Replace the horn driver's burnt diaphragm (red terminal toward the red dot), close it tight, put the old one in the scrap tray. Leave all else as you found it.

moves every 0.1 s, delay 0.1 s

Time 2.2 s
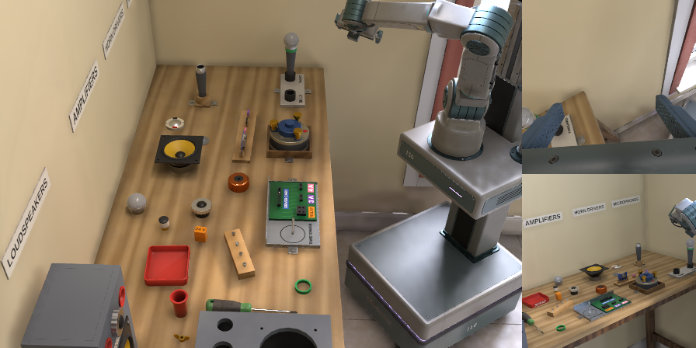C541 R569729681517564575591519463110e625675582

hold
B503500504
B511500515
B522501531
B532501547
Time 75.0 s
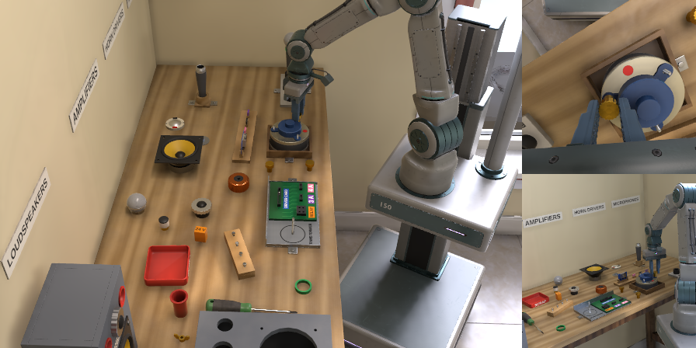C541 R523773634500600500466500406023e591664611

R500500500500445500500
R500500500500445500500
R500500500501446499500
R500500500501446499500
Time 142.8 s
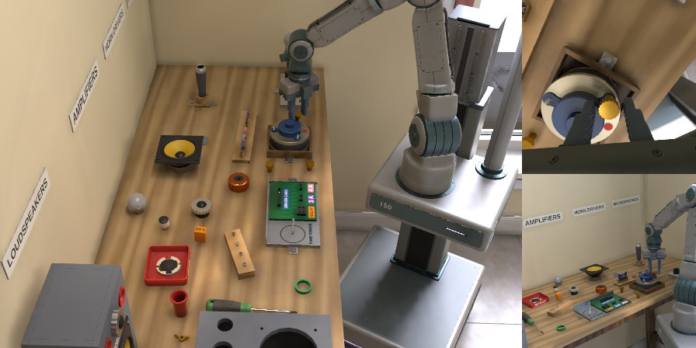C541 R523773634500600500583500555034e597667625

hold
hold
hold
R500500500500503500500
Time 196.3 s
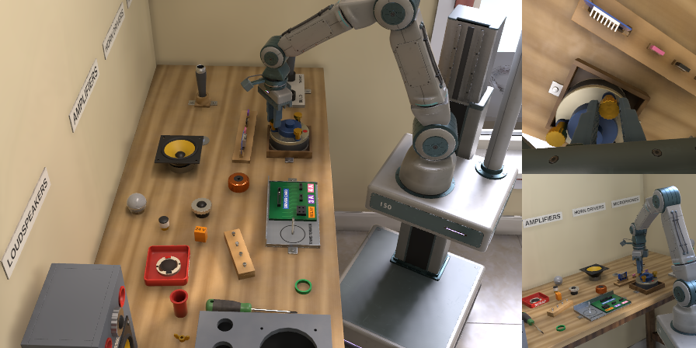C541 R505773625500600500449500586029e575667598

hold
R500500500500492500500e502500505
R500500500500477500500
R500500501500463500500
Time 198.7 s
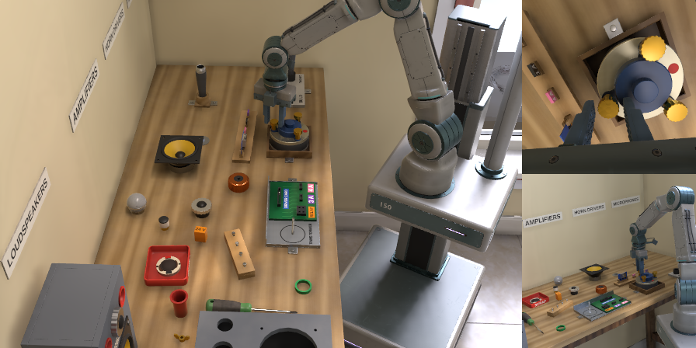C541 R506773625500600500595500470033e580668615

R500500500500446500500e503503514
R500500500501449500500
R500500500501456500500
R500500499500469500500
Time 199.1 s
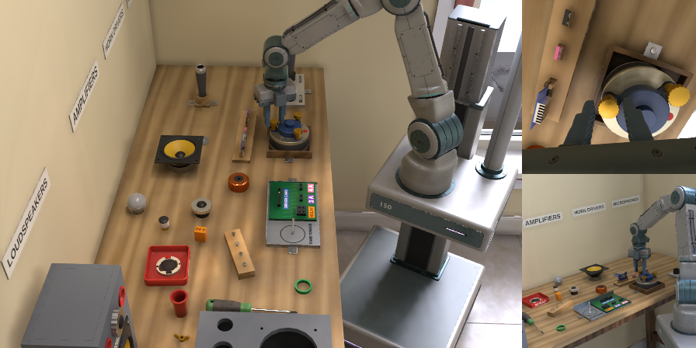C541 R506773625500600500589500545033e582669620

R500500500500485500500
hold
hold
hold
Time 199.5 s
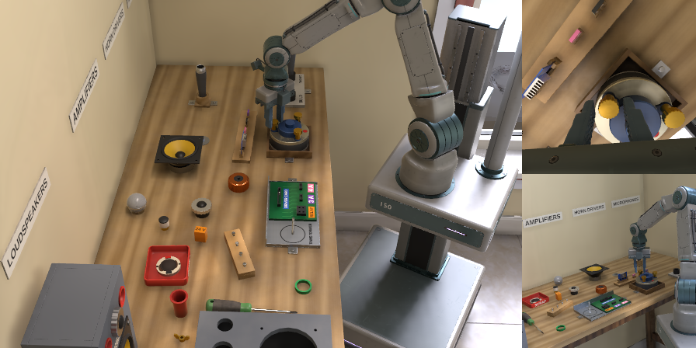C541 R506773625499600500573500569033e582670622

R500500500500500500467
R500500500
hold
hold
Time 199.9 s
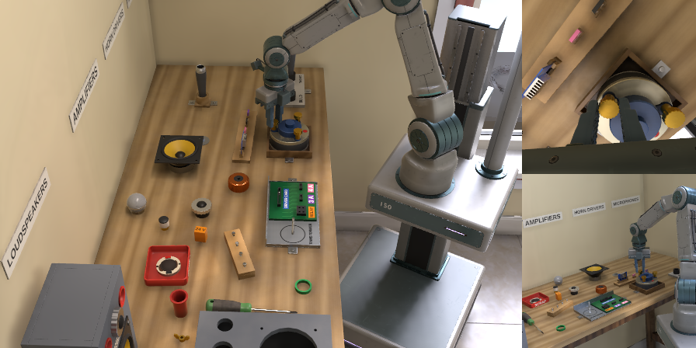C541 R506773625499600500573500569023e582670622

R500500500500508500500
R500500500500523500500
R500500500499538500500
R500500500499548500500e498498492
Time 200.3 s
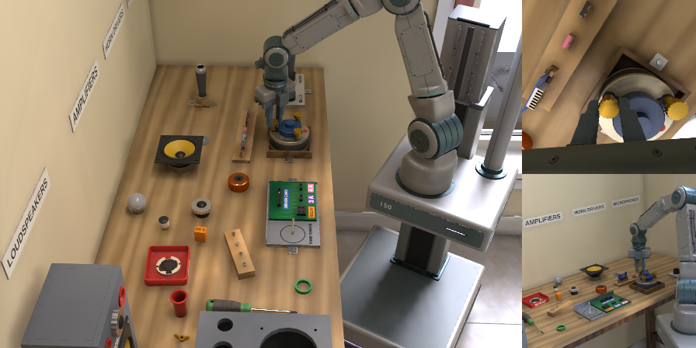C541 R506773625500600500586500551023e582669621

R500500500499553500500
R500500500500554500500
R500500500500554501500
R499500500500555501500
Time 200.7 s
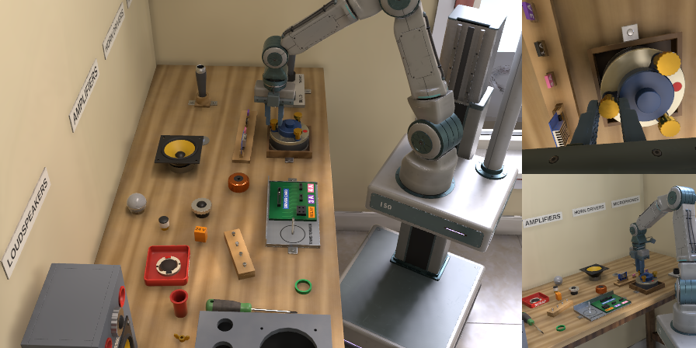C541 R505773625500600500598500478023e580668616

R499500500500555501500
R499500500500555501500
R499500501500554501500e499499494
R499500501499554501500
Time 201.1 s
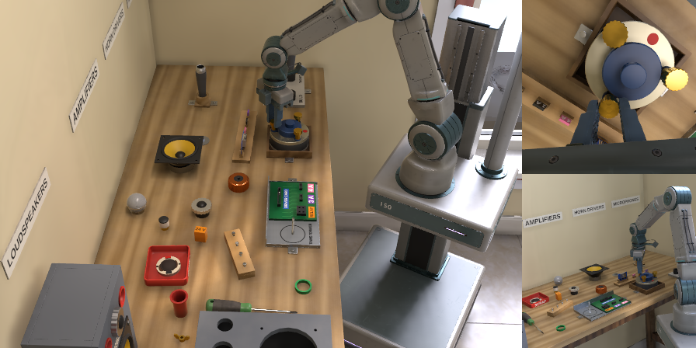C541 R505773625500600500552500415023e579668611

R500500501499555501500
R500500501500555501500
R500500501500555500500
R500499501499555500500
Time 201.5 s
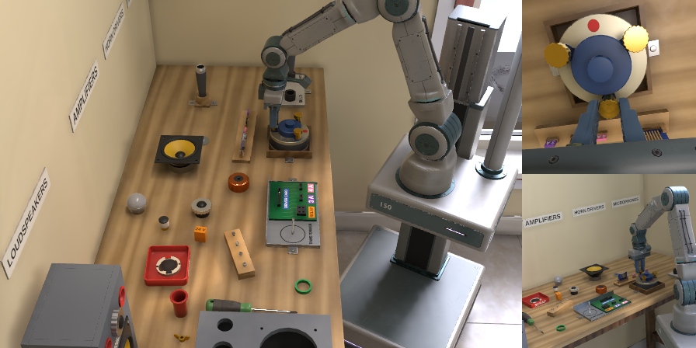C541 R505773625500600500476500403023e578667608

R500499501499555501500
R500499501500555501500e499499495
R500499501500554501500
R500499501499554501500
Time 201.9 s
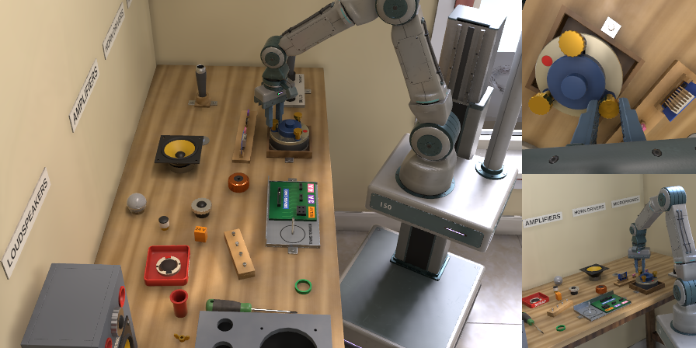C541 R505773625500600500414500450023e577667605

R500499501499555501500
R500499501500555501500
R500499501500555501500
R500499501500555501500
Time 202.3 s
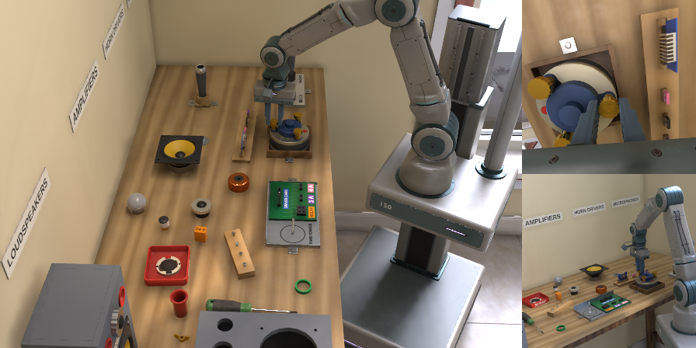C541 R506773625500600500404500526023e576667602

R500499501500551501500e500500496
R500499500500544501500
R500499500500531501500
R500499501500515500500
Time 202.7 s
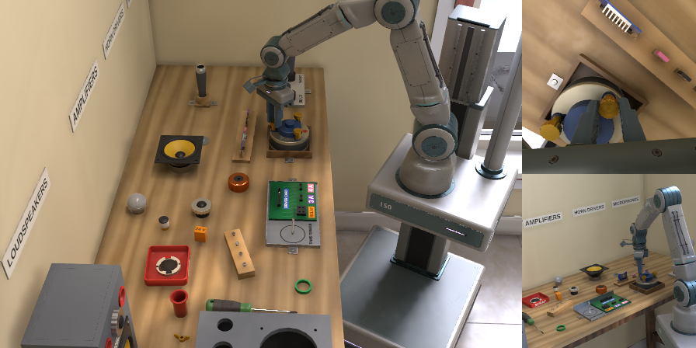C541 R506773625500600500442500582023e576667600

hold
hold
R500499501501500500510
hold
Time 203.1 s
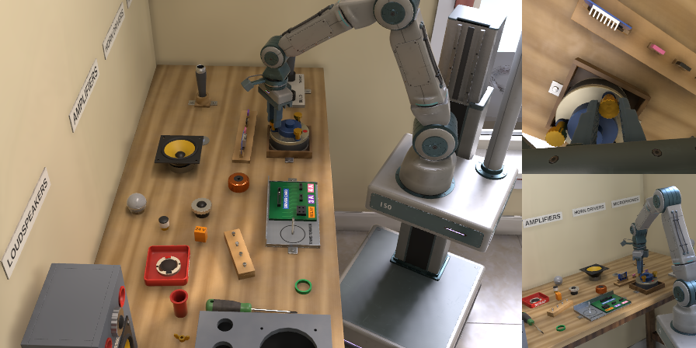C541 R506773625500600500449500586023e576667599

hold
hold
R500500499500497500500
R500500499500484500500
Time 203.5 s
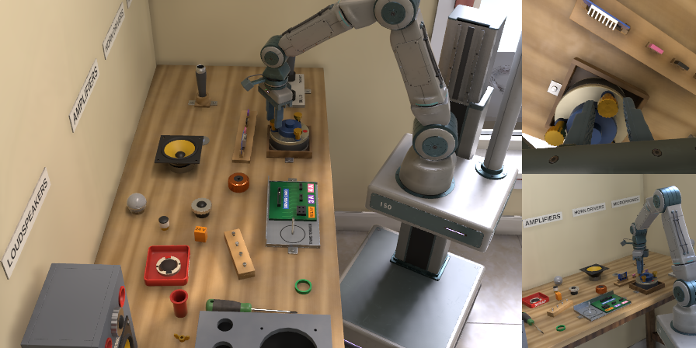C541 R506773625500600500449500586033e576667599

R500500500500470500500
R500501500500457500500
R500500500500449499500
R500500500501446499500
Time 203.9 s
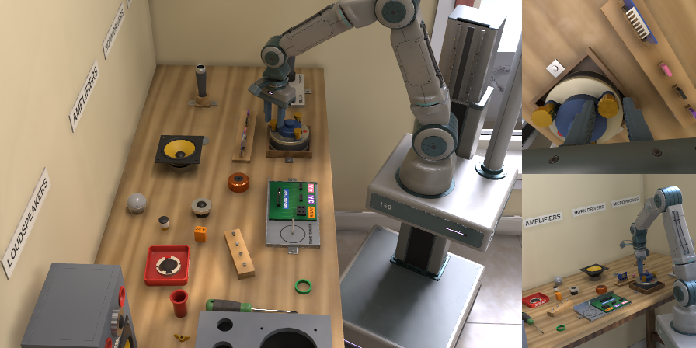C541 R506773625500600500415500552033e576667600

R500500500501446500500e503500510
R500500499500445500500
R500500500500445500500
R500500499500445499500
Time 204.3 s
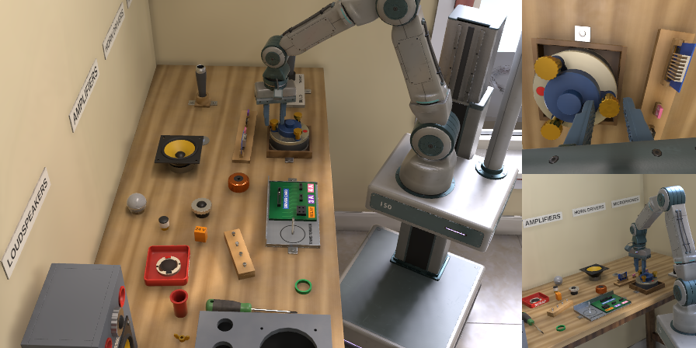C541 R506773625500600500403500475033e577667604

R500500500501445499500
R500500500501446500500
R500500500500446500500
R500500500500445500500e503501510
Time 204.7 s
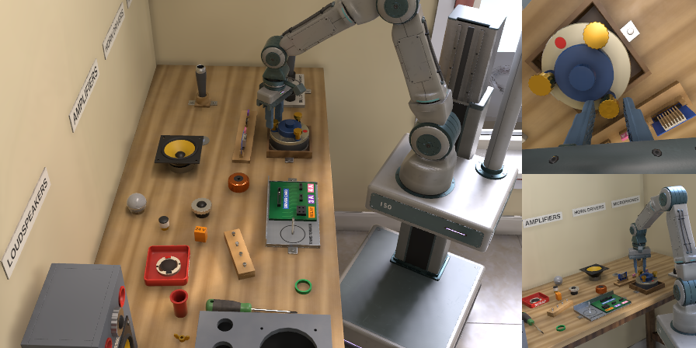C541 R505773625500600500449500414033e578667606

R500500500501445499500
R500500500501446500500
R500500499500446500500
R500500500500445499500e503502511
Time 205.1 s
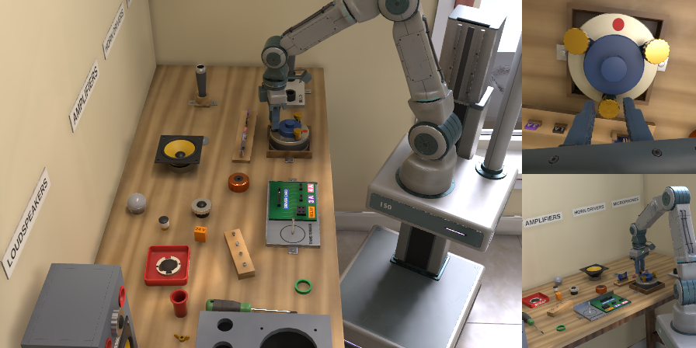C541 R505773625500600500526500403033e579667609

R500500500501445499500
R500500500501445500500
R500500500500445500500
R500500500500446500500
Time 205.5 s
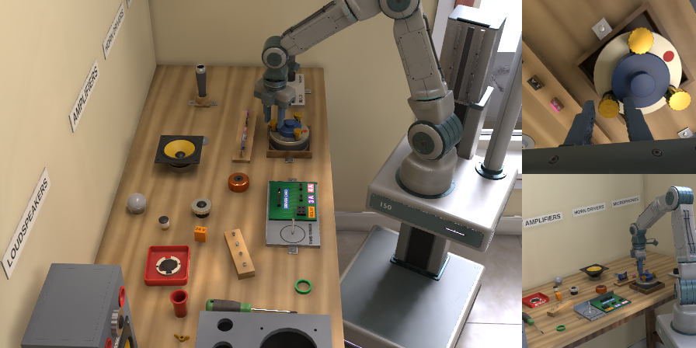C541 R505773625500600500588500452033e580668613

R500500500500446500500e503502513
R500500499501445500500
R500501500501446500500
R500501500500452500500
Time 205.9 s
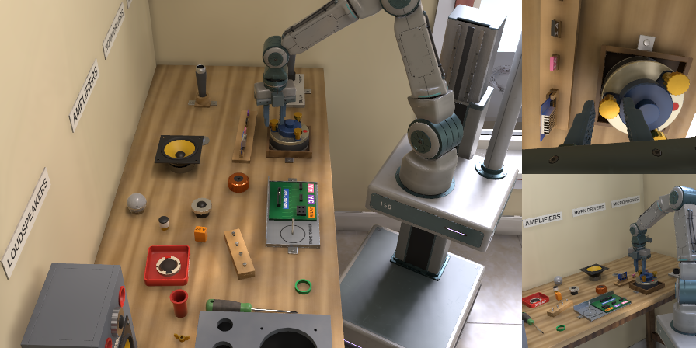C541 R505773625500600500596500529033e581669618

R500500500500461500500
R500500500500477500500e502503509
R500500499
hold
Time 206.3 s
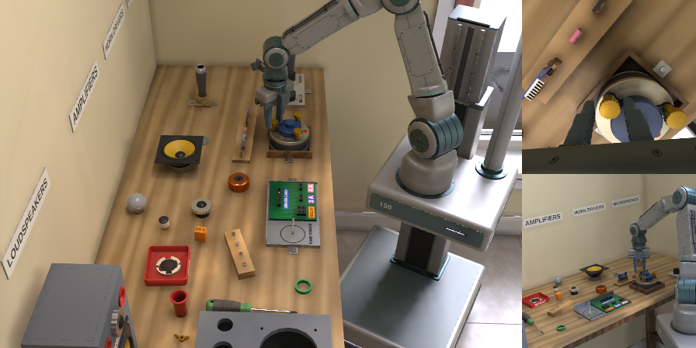C541 R505773624500600500572500569033e582670622

hold
R500500500500500500467
hold
hold
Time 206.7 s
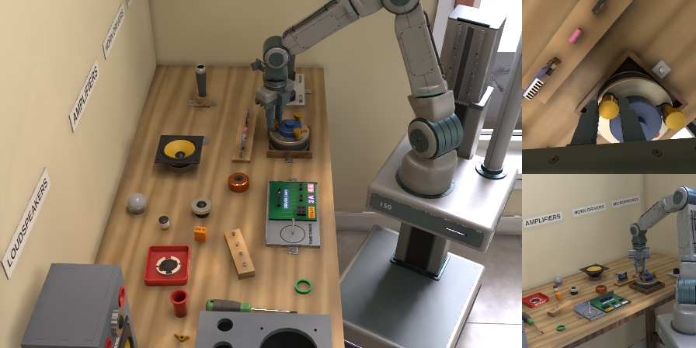C541 R505773625500600500572500569023e582670623

hold
R499500500500503500500
R500500500500516500500
R500500500500531500500
R499500500500543500500
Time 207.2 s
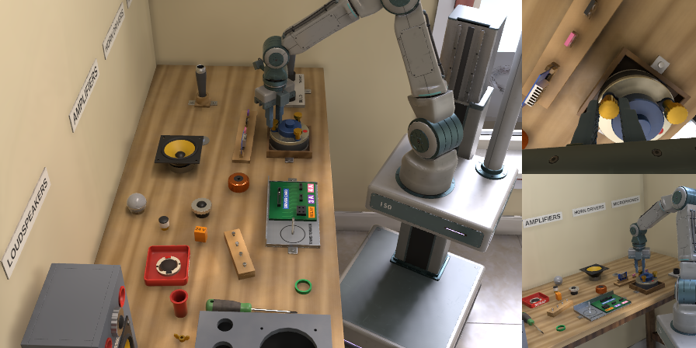C541 R505773625500600500582500557023e582670622

R499500500500550500500
R499500500500554501500
R499500500500555501500
R499499500500555501500e498498491
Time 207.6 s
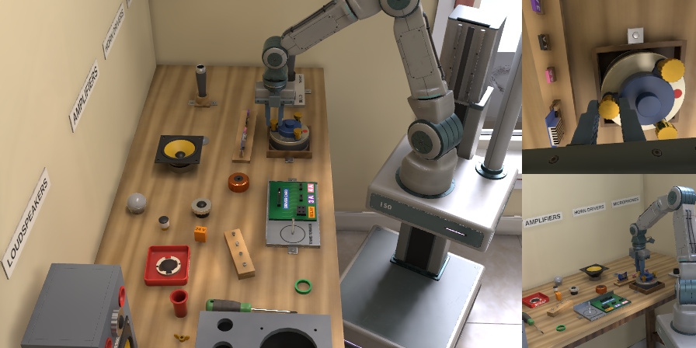C541 R505773625500600500599500487023e580669616

R499499500499554501500
R499499500499554501500
R499499500500555501500
R500499500500555501500
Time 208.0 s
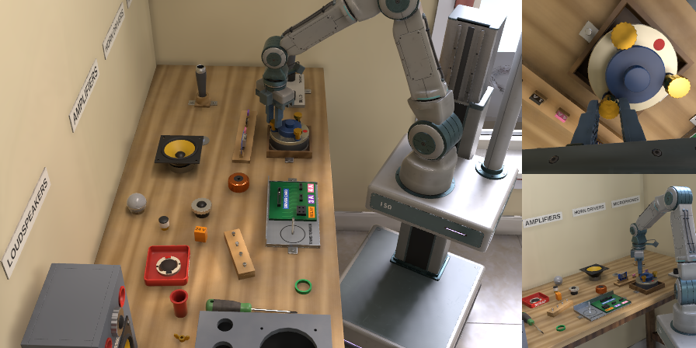C541 R505773625500600500561500421023e579668612

R500499500500555501500
R500499500500555501500
R500499500500554500500e499500495
R500499500500554500500
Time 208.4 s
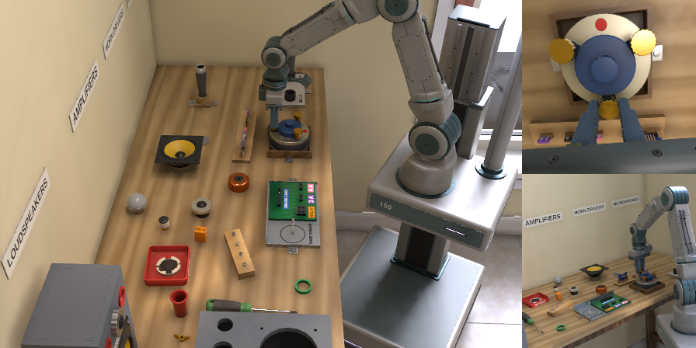C541 R505773625500600500485500401023e578667608

R500499500499555501500
R499499500499555501500
R500499499499555501500
R500499499499555501500
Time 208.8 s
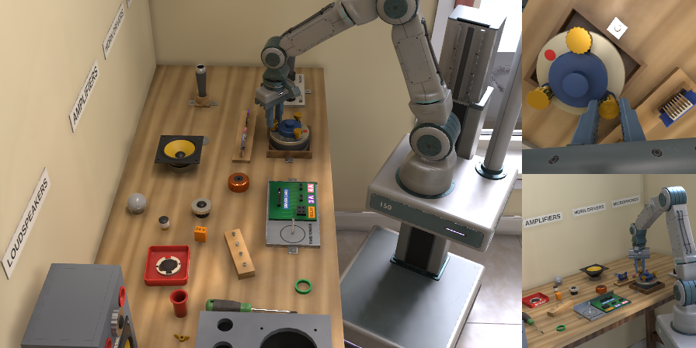C541 R505773625500600500419500441023e577667605

R499499499499555501500
R499499499499554501500
R499499499499554501500e499499496
R499499500499555501500
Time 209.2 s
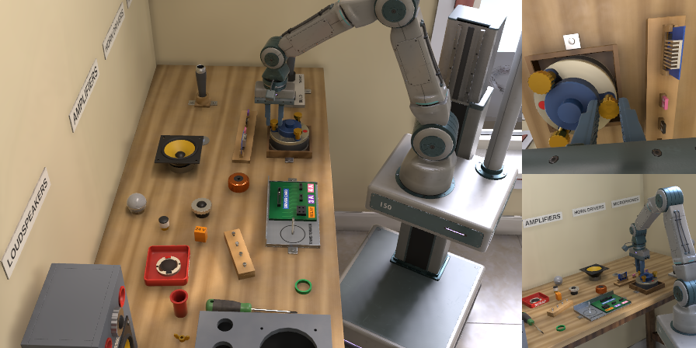C541 R506773625500600500401500516023e576667602

R499499500499554501500
R499499500500548501500
R499499500500539501500
R499499500500523501500
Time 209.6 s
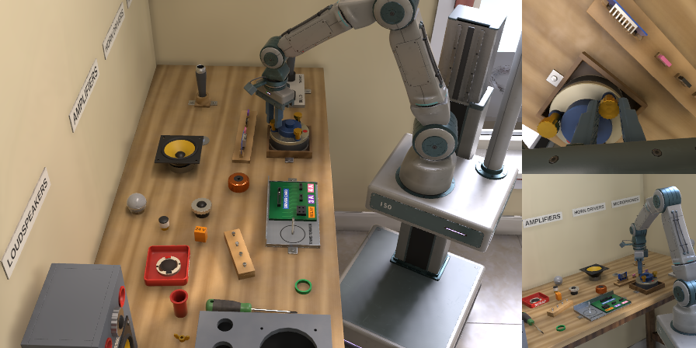C541 R506773625501600500438500578023e575667599

hold
R499499500500501501500
hold
R499499500500500501510
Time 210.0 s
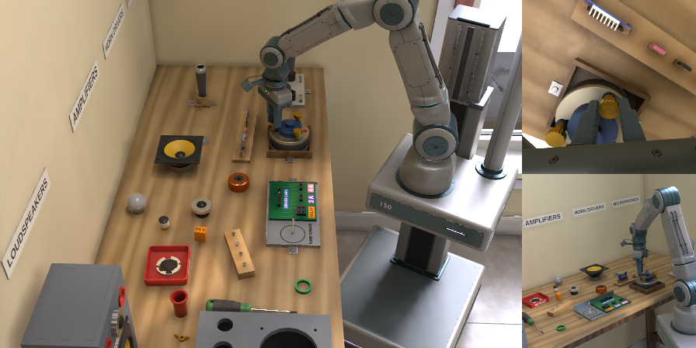C541 R506773625500600500449500586023e575667599

hold
hold
hold
R500500500500497500500
R500500499500484500500
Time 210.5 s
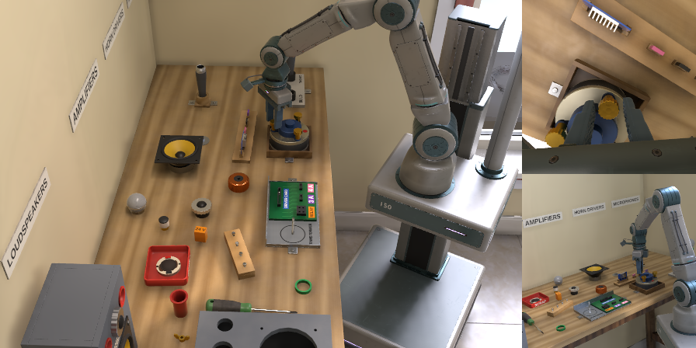C541 R505773625500600500449500586033e575667599

R500500500501470500500
R501500500501457500500e503500508
R501500500501449499500
R500500500500446499500
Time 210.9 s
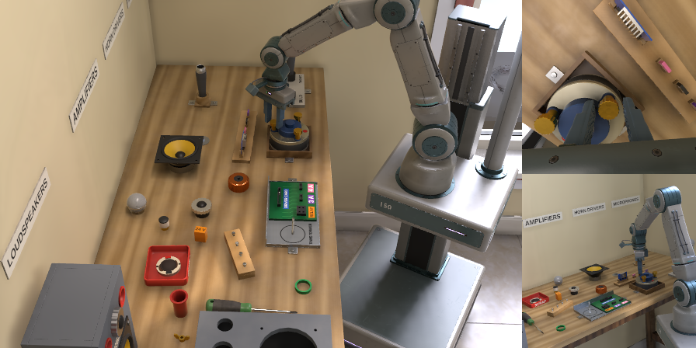C541 R505773625500600500420499560033e576667600

R500500500500446499500
R500500501500445500500
R500500500500445500500
R500500499501445500500e503500509
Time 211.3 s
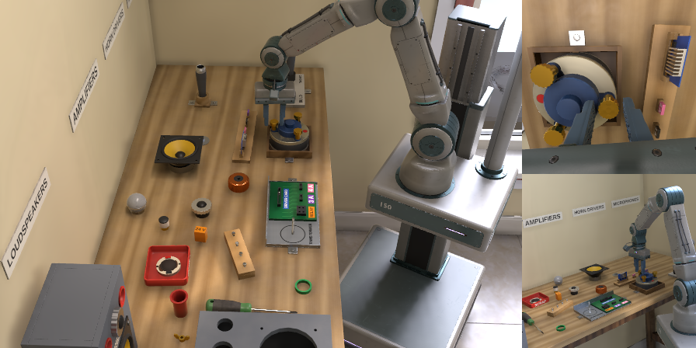C541 R505773625500600500401500485033e577667603

R500500500501445500500
R500500501501446500500
R500500500500446499500
R500500499500445499500
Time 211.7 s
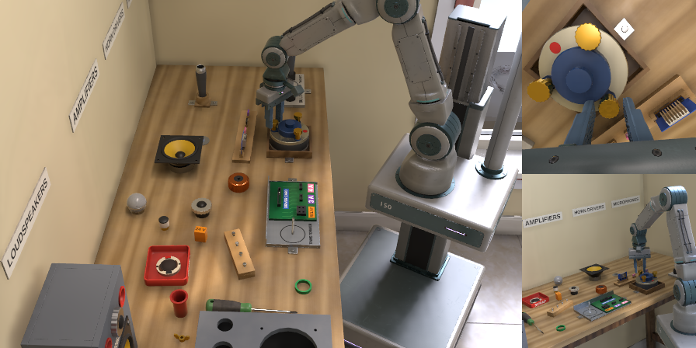C541 R505773625499600500441500419033e578667606

R500500500500445500500
R500500500501445500500e503501510
R500500500501446500500
R500500500501446500500
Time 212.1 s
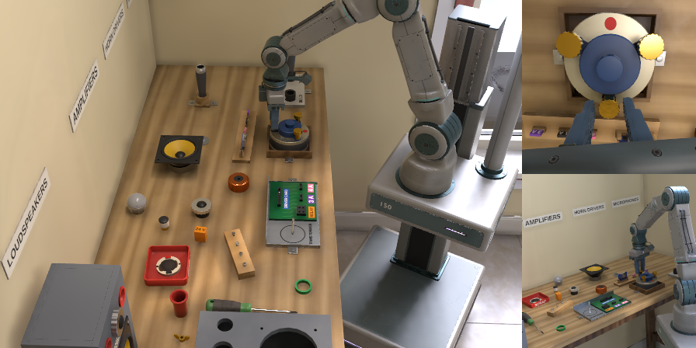C541 R505773625500600500517500401033e578667610

R500500500501445499500
R500500500501445499500
R500500500500446499500e503503512
R501500500500446500500
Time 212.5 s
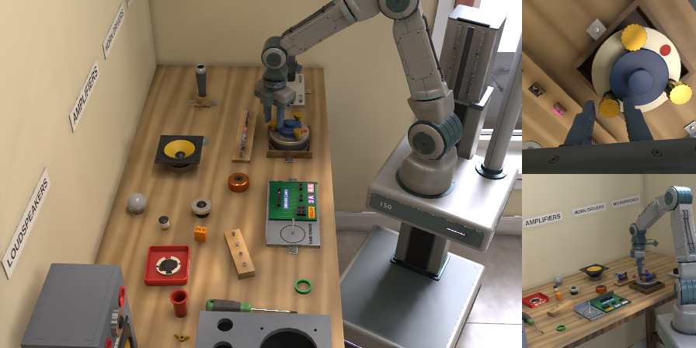C541 R505773625500600500582500443033e579668613

R500500500500445500500
R500500499500445500500
R500500500500447500500e503503514
R500500501500452500500
